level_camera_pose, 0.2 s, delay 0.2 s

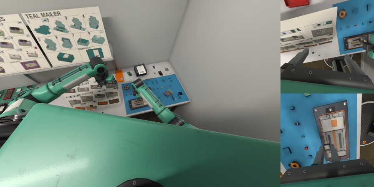R -16 768 388, 0 100 0, 22 0 -97, 20. L -229 580 385, 0 100 0, 99 0 -16, 110. Base. Head 9 61. Camera 830, 0 87 49, 100 0 0
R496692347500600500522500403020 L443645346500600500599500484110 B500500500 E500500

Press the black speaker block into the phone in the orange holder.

R483696342500600501523500403000
